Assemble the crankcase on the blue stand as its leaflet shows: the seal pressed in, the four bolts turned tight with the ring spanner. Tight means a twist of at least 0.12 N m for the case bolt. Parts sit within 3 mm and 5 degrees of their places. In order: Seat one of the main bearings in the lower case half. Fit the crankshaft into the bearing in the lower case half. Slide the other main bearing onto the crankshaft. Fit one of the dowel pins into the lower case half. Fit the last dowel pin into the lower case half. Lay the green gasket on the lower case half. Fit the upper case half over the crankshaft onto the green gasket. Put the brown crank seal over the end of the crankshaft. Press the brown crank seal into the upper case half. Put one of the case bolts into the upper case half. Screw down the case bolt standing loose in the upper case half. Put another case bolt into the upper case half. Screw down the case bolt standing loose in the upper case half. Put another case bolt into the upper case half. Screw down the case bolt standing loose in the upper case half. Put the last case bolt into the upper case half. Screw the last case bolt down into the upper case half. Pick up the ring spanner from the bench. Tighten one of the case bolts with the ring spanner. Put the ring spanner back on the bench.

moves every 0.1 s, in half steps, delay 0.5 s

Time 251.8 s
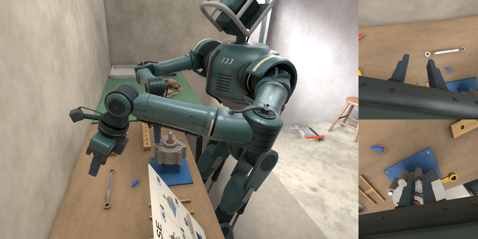C527 R482620441500600500495500600016e463571514 L449597372459591508518499598037e545560360

R500500500498388499500
R500500500498390499500
R500500500500390500500
R500500500500388500500
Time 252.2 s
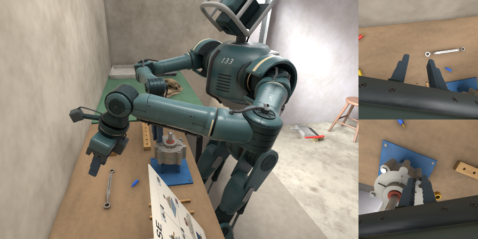C527 R483620442500600500425500566016e462569514 L449597372459591508518499598037e545560360

R500500500498390499500
R500500500498390499500
R500500500500390500500
R500498500500390500500
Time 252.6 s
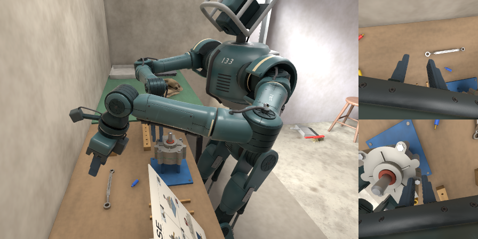C527 R483620442500600500400500491016e462567514 L449597372459591508518499598037e545560360

R500498500498388499500
R500500500498388499500
R500502500500390500500
R500500500500390500500
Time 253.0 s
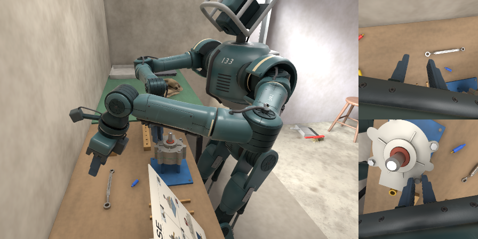C527 R482620441500600500437500422016e462565514 L449597372459591508518499598037e545560360

R500500500500388500500
R500500500500390500500
R500500500500398500500
R500500500498434499500
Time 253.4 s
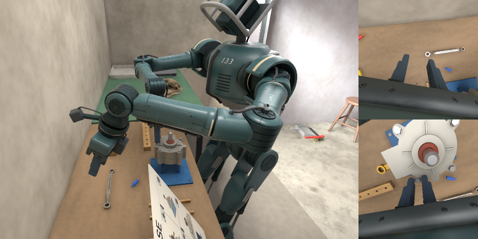C527 R483620442500600500513500401016e462564514 L449597372459591508518499598037e545560360

R500500500498474499500
R500500500500496500500
hold
R501500498500500500493
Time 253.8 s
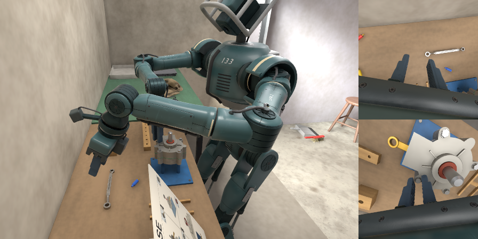C527 R483620441500600500580500440016e462563514 L449597372459591508518499598037e545560360

hold
R500500500500510500500
R499500502500546500500
R499500502502586501500
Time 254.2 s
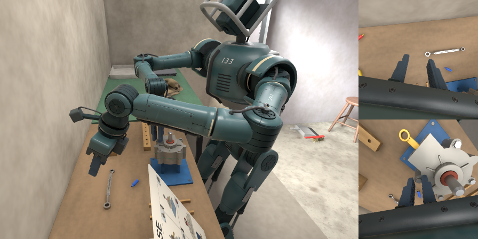C527 R482620442500600500590500457016e462562514 L449597372459591508518499598037e545560360

R499500502502606501500
R500500500500610500500
R500500500500610500500
R502500501500610500500
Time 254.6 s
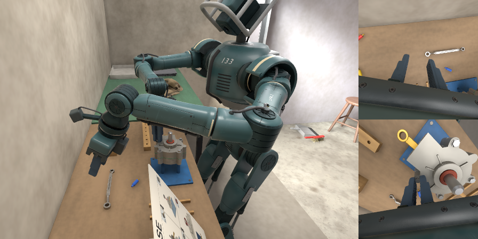C527 R483620441500600500588500452010e462562514 L449597372459591508518499598037e545560360

R503500499500612500500
R501500498500612500500
R501500498500610500500
R501500496500610500500
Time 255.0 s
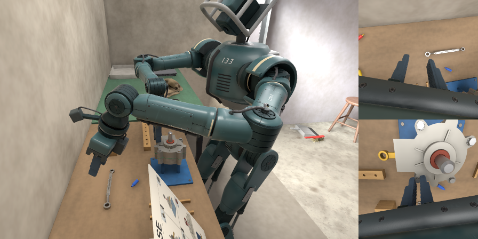C527 R482620442500600500531500405009e462563514 L449597372459591508518499598037e545560360

R501500496500610500500
R500500496500610500500
R500500496500610500500
R500500496499612502500
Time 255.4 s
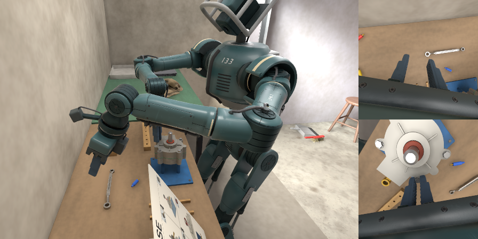C527 R482620442500600500452500412010e462564514 L449597372459591508518499598037e545560360

R498500495499612502500
R498500495497612501500
R498500495497612501500
R496500494499612502500e503516499
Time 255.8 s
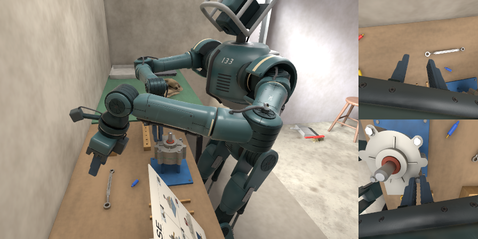C527 R483620442500600501404501472010e462566514 L449597372459591508518500598037e545560360

R495500496499610502500
R495500496499610502500
R495500496499612502500
R494500498502612501500
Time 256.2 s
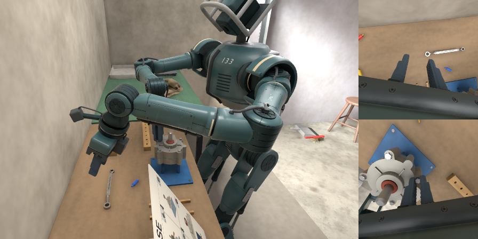C527 R483620442501600500414500551010e462567514 L449597372459591508518499598037e545560360

R494500498500610500500
R494502498499610502500
R494502498501612503500
R496502500501606503506
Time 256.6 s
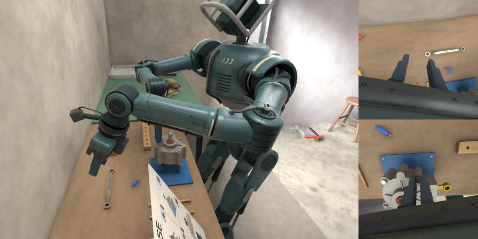C527 R483620442500600500476500597010e463570514 L449597372459591508518499598037e545560360

R496500500501566503500
R496500500500518500500
R498500499500458500500
R500500500500414500500
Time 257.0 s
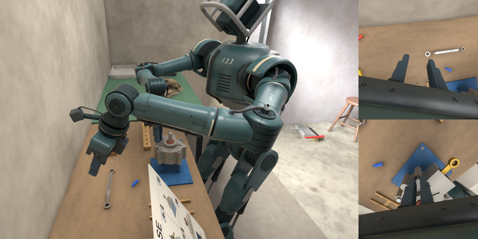C527 R483620441501600500554500584010e463573514 L449597372459591508518499598037e545560360

R500500500498394499500
R500500500498390499500
R500500500500388500500
R501500498500388500500
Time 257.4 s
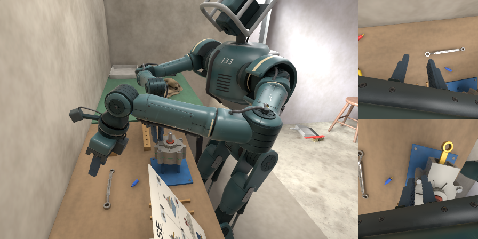C527 R483620441500600500579500561016e463574514 L449597372459591508518499598037e545560360

R501500498498388499500
R500500500498390499500
R499500502500390500500
R500500500500388500500
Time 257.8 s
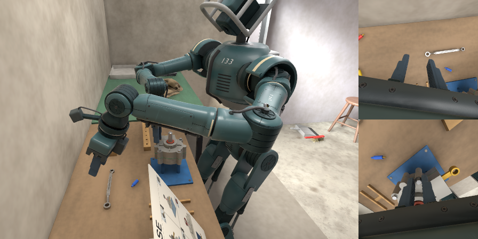C527 R482620442500600500515500599016e463572514 L449597372459591508518499598037e545560360

R500500500498388499500
R500500500498390499500
R500500500498390499500
R500500500500390500500
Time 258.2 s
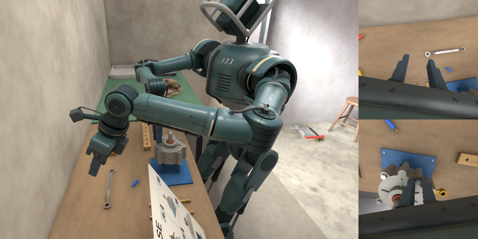C527 R483620441500600500439500579016e462569514 L449597372459591508518499598037e545560360

R500500500500388500500
R500500500498388499500
R500500500498390499500
R500500500500390500500
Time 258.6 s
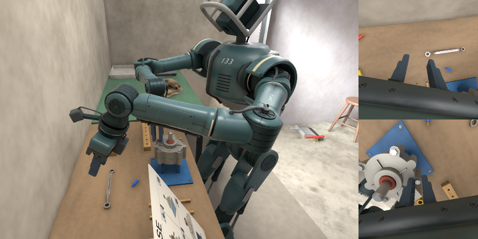C527 R482620441500600500401500511016e462567514 L449597372459591508518499598037e545560360

R500500500500390500500
R500500500500390500500
R500500500498390499500
R500500500498388499500
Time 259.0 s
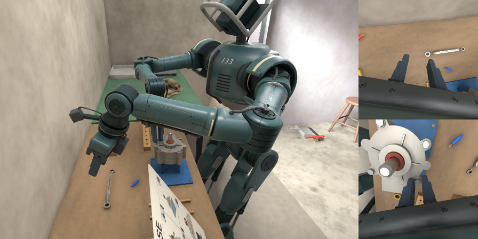C527 R483620441500600500423500436016e462566514 L449597372459591508518499598037e545560360

R500500500500390500500
R500500500500388500500
R500500500500390500500
R500500500500396500500
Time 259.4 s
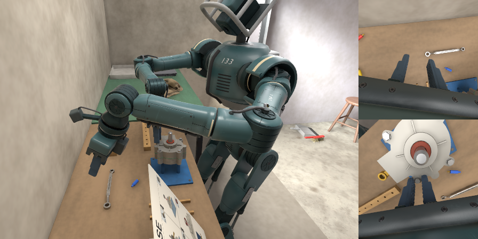C527 R482620441500600500493500400016e462564514 L449597372459591508518499598037e545560360

R500500500500434500500
R501500498500474500500
hold
hold
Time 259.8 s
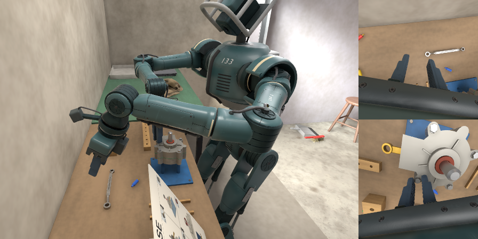C527 R483620441500600500567500426016e462563514 L449597372459591508518499598037e545560360

R500500500500502500493
R500500500500510500500
R499500502500546500500
R499500502500586500500
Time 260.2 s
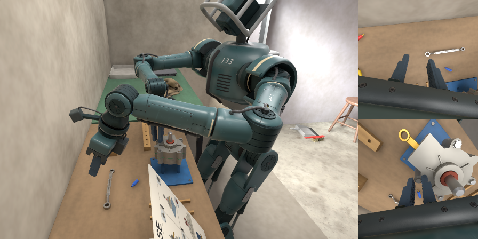C527 R483620441500600500591500458016e462562513 L449597372459591508518499598037e545560360

R499500502500606500500
R500500500500610500500
R502500501500610500500
R502500501500610500500
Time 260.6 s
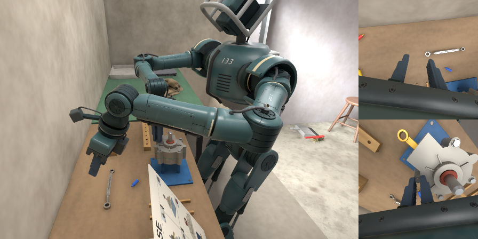C527 R483620441500600500588500452010e462562513 L449597372459591508518499598037e545560360

R503500499500610500500
R503500499501612498500
R501500496501612498500
R501500496500610500500
